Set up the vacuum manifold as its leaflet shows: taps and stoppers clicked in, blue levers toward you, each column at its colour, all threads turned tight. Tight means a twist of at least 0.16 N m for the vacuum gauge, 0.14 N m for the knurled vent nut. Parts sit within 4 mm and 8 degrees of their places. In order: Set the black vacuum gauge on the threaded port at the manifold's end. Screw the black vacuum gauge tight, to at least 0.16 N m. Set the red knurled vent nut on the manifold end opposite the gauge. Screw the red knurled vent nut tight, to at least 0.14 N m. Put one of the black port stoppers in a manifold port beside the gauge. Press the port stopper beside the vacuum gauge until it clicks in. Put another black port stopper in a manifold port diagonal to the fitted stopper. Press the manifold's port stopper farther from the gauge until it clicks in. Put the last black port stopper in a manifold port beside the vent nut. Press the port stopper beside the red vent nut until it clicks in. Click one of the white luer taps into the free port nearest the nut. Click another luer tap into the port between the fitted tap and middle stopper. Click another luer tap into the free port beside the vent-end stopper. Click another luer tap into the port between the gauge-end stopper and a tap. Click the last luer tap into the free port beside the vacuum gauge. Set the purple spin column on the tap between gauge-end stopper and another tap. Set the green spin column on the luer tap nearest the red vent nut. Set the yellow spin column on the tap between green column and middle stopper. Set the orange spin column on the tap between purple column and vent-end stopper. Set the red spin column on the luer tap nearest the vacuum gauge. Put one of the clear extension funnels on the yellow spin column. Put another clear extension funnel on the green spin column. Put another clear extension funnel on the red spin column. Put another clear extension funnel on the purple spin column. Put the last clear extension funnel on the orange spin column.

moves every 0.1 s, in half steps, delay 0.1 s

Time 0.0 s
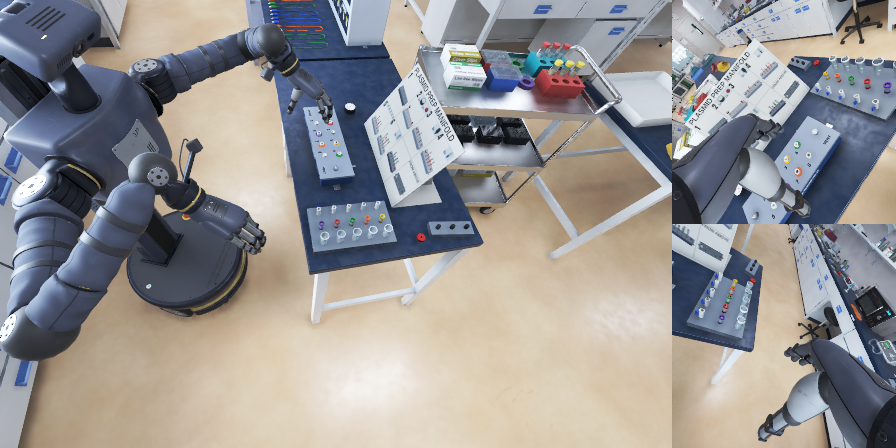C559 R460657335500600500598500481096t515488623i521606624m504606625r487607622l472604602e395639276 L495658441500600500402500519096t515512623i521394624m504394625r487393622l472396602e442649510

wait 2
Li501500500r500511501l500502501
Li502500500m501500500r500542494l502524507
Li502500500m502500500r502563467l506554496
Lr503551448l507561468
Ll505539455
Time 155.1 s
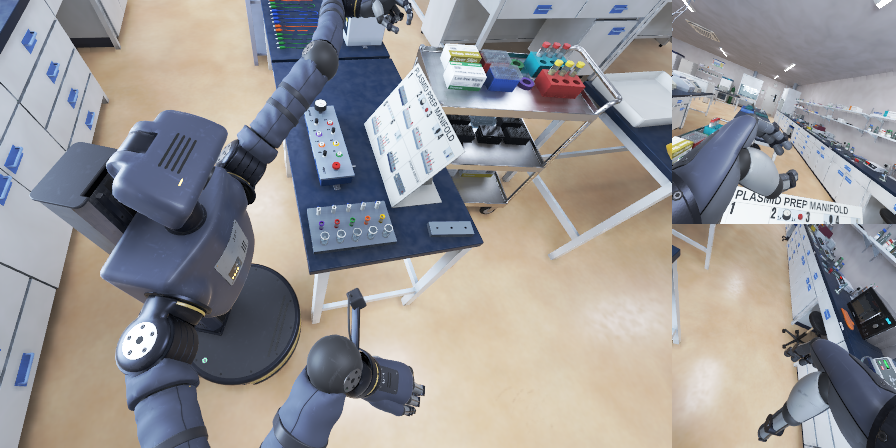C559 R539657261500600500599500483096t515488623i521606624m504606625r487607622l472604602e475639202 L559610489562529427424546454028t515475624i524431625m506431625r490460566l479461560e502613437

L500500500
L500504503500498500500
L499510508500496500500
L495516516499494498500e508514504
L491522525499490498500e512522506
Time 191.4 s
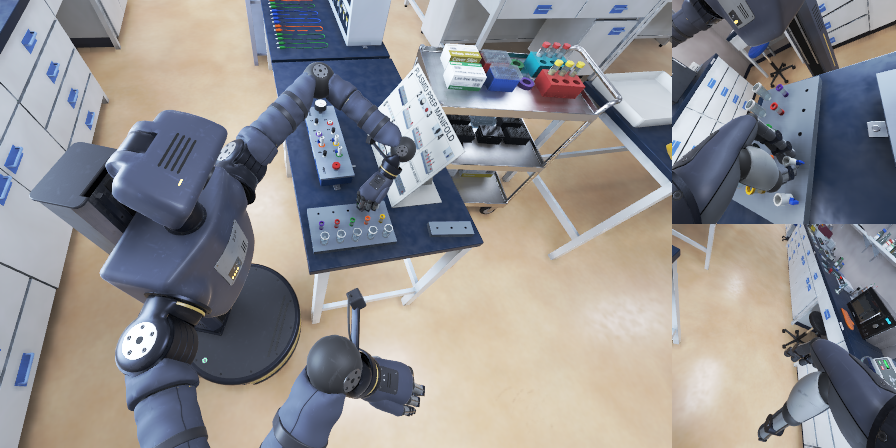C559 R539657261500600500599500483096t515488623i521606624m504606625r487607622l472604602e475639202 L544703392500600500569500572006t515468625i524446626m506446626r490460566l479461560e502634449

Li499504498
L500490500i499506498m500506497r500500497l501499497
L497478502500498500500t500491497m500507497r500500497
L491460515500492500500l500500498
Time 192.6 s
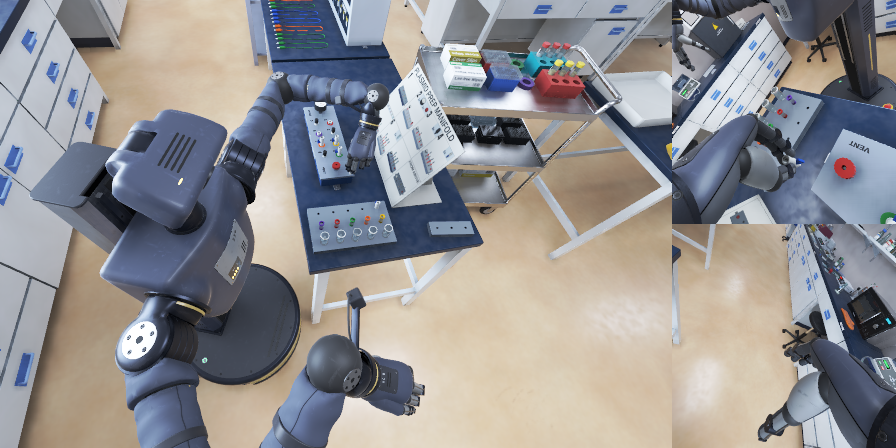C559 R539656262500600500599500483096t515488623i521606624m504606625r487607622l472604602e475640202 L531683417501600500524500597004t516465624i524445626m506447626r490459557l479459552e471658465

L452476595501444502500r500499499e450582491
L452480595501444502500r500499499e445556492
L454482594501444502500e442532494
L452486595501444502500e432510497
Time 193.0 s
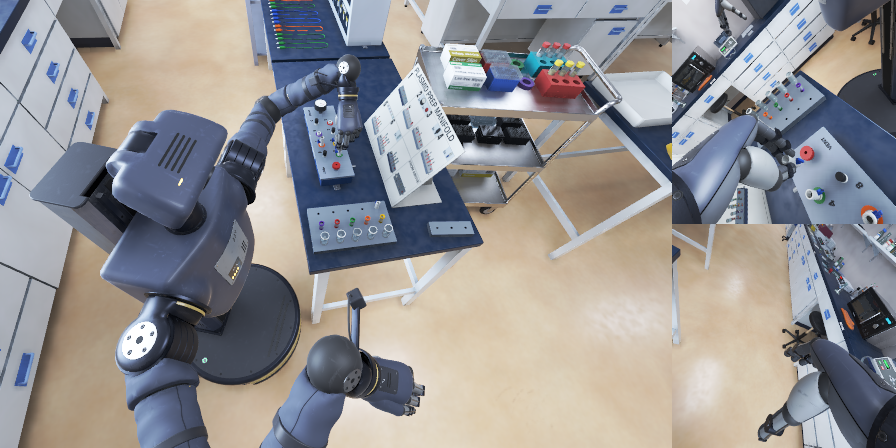C559 R539656262500600500599500483096t515488623i521606624m504606625r487607622l472604602e475639202 L520678439501600499478501598003t516465624i523445626m506448626r490458556l478458551e455678463

L452492595501444502500e426502496
L452504595502446503500e424500493
L454516591503448500500e433506488
L463530574503458500500e445518484
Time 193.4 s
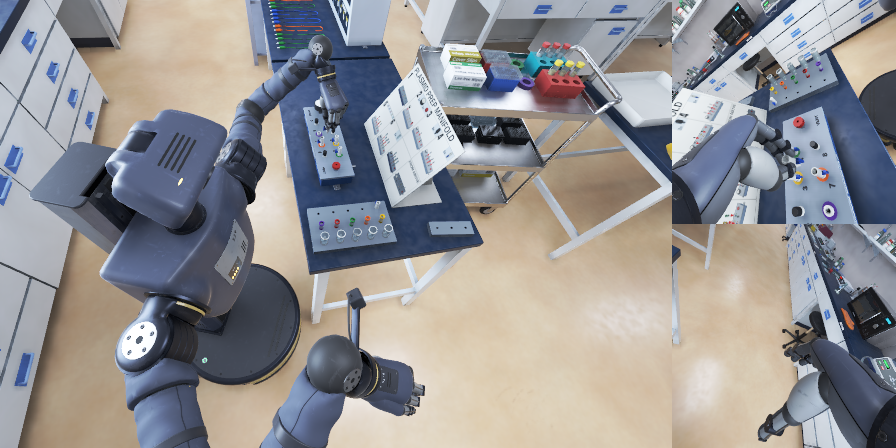C559 R539656262500600500599500483096t515488623i521606624m504606625r487607622l472604602e475639202 L511677457500600499445501584003t516465624i523445626m506448626r490457556l478458551e443679462

L475542552501468502500t500486495
L486538528501482502500
L496528511t499491497i499506497m500505497
L500514503
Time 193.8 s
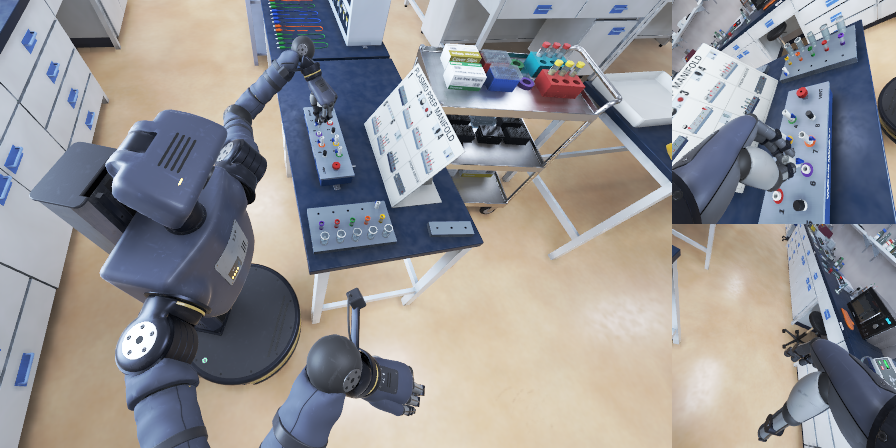C559 R539656262500600500599500483096t515488623i521606624m504606625r487607622l472604602e475639202 L504685468500600499426500568003t515465624i523445626m506448626r490457556l478458551e434683459

L500504500t499490497i499506498
Li499505499m500505498
hold
L500502500500504500500
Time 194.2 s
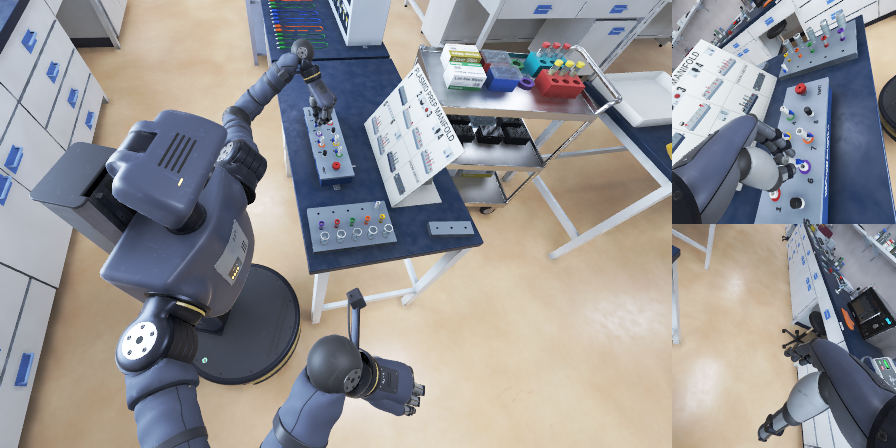C559 R539656262500600500599500483096t515488623i521606624m504606625r487607622l472604602e475639202 L504687469500600500426500568004t515465624i524446625m506447626r490457556l478458551e433684458

L503512500500528500500
L504522499500550500500
L504524499500538500500
L502518499500514500500
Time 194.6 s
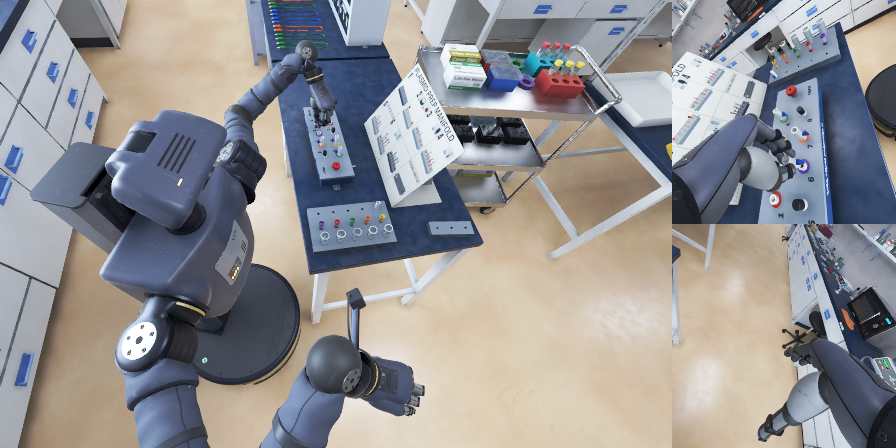C559 R539656262500600500599500483096t515488623i521606624m504606625r487607622l472604602e475639202 L505690469500600500444500583004t515465624i524445626m507447626r490457556l478458551e437683460

L498512497
L496512498
Lt501488496i498506497m499507496
Lt501486496i498507497m499508496
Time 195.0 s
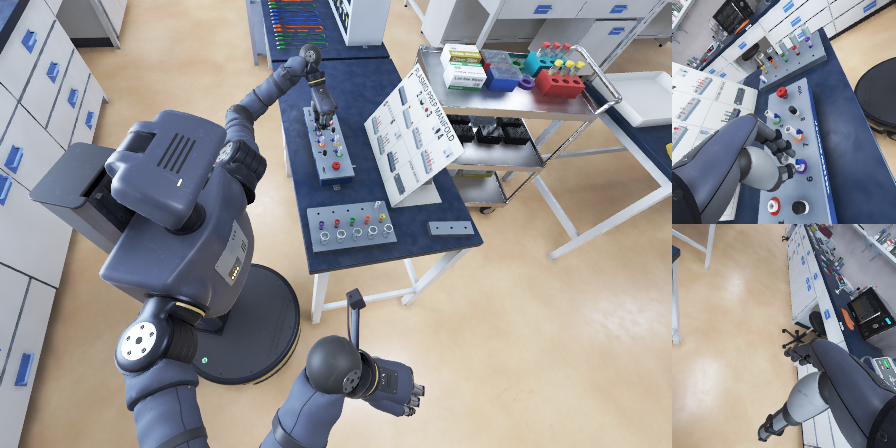C559 R538656261500600500599500483096t515488623i521606624m504606625r487607622l472604602e475639202 L505692468500600500446500584004t514465624i524446626m507447626r490457556l478458551e436684459

L500508503t501485495
L498508501
Lt502483494i498508497m499508496
L498512504t502479492i498510496m499510495
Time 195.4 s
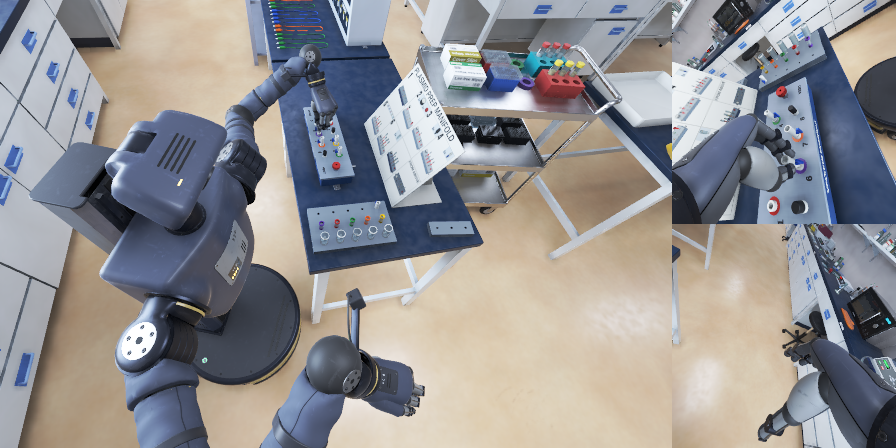C559 R538657261500600500599500483096t515488623i521606624m504606625r487607622l472604602e475639202 L505692468500600500446500584003t515465624i523446625m506448625r490457556l478458551e436684459

L496518505t502478492i498511496
L496524505m500511495
L498528504
L499528506
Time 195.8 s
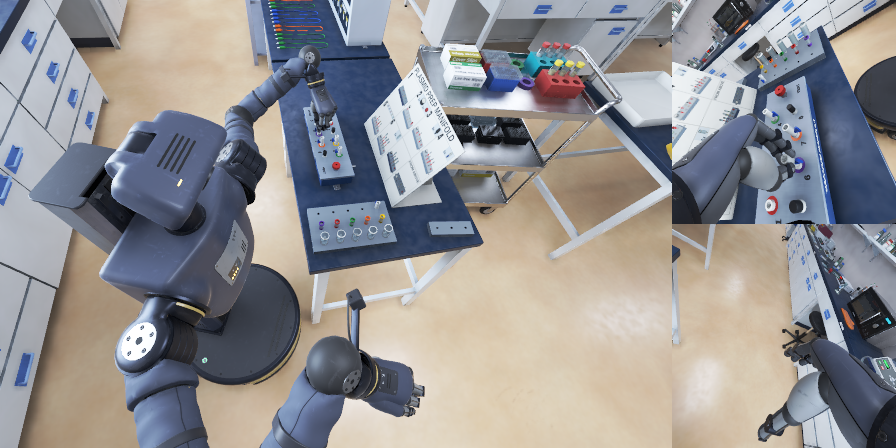C559 R538657261500600500599500483096t515488623i521606624m504606625r487607622l472604602e475639202 L504693468501600500446500584002t515464624i524446625m506448625r490457556l478458551e436684459

L498524507
L496520505e488500497
hold
hold
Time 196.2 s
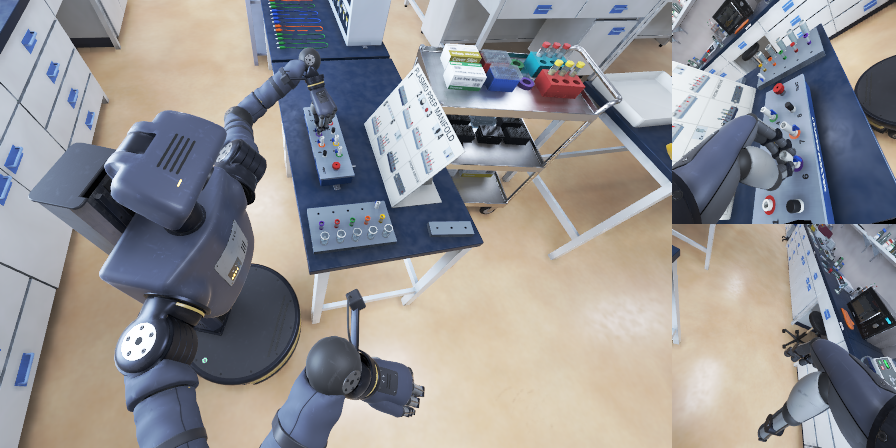C559 R538657261500600500599500483096t515488623i521606624m504606625r487607622l472604602e475639202 L504695469501600500446501584000t515462623i525444626m506454623r490457556l478458551e435684458

L498516504
L500508503
L500500500
L502498499
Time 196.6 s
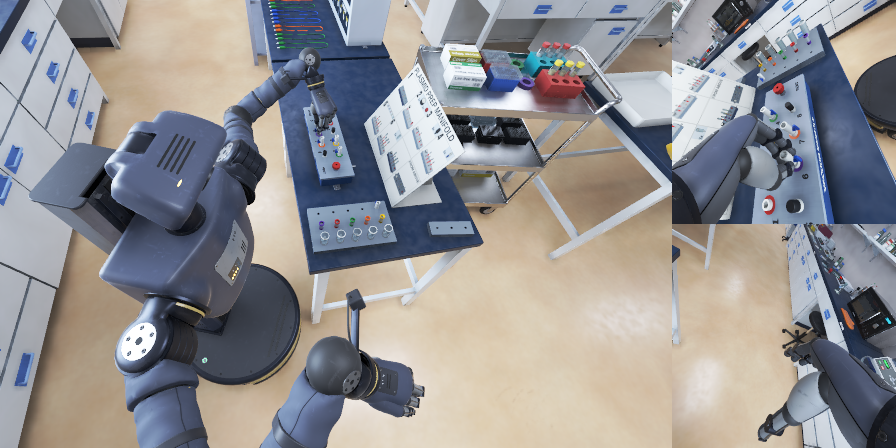C559 R539657261500600500599500483096t515488623i521606624m504606625r487607622l472604602e475640202 L504695469500600500446500584000t515462623i525443626m506454623r490457556l478458551e435684459

hold
hold
Lt502486495i497510496m499503498
L500500503t501495499i499503499m500501500
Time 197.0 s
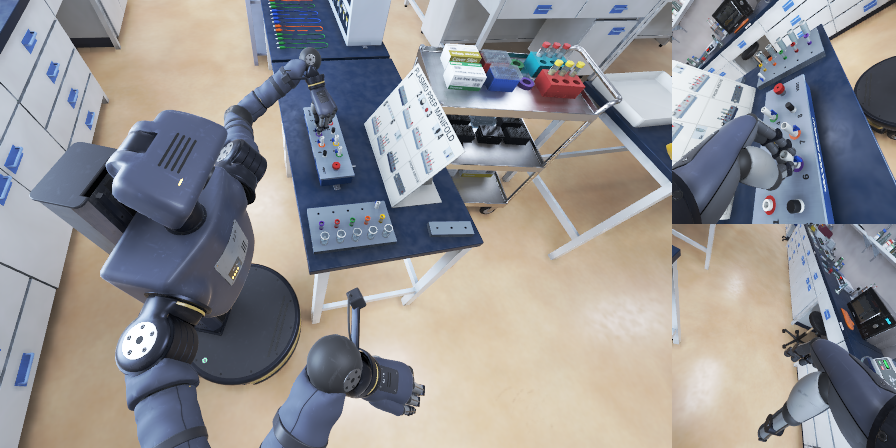C559 R539656262500600500599500483096t515488623i521606624m504606625r487607622l472604602e475639202 L505695469500600500446500584000t515462623i525443626m506454623r490457556l478458551e435684459

Lt500501500i500499500m500499500
L501496502t500503500i500498500m501496501
L500478500t500504500i500498500m501495501
L499460498t500504500i499497500m501494501
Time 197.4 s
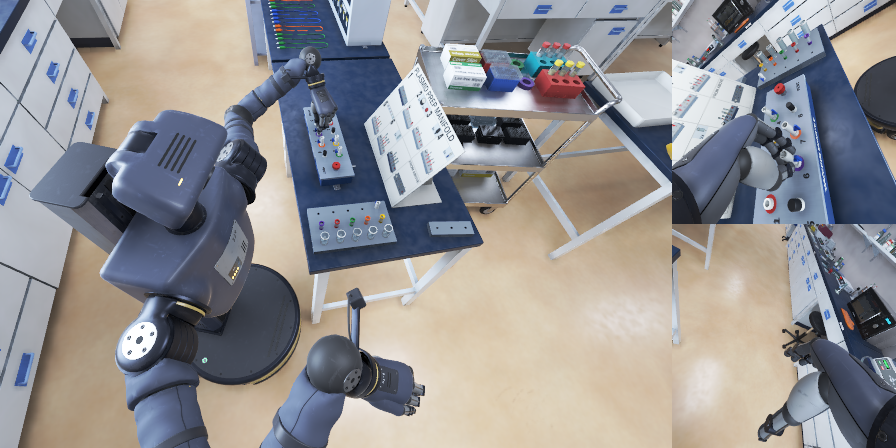C559 R539656262500600500599500483096t515488623i521606624m504606625r487607622l472604602e475639202 L505694469500600500445500584002t515464624i526440627m506454622r490457556l478458551e435684459

L498460497t500511500i500491498m501480501r500500503l500502504
L496470498t500509501i499493499m500483502r500501504l500501503
Lt500505501i499495499r500502507l501502506
L500496500i499499500m499496501r500501504l501501504
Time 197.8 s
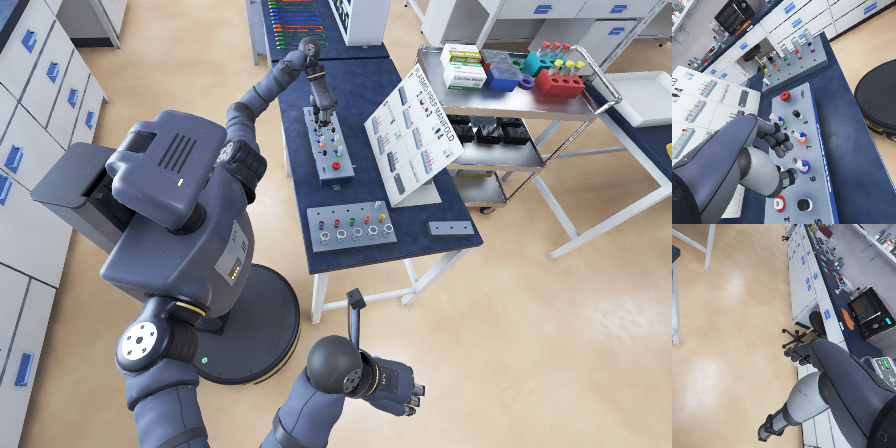C559 R539656261500600500599500483096t515488623i521606624m504606625r487607622l472604602e475639202 L504686469500600500446500584024t514473624i525433625m507435624r490458559l478460554e437681460

Li499501500r500499504l500500503
Lr500500502l500500502
L500500500t500494500i500504500m500504500r500501503l500500502
Li500505500
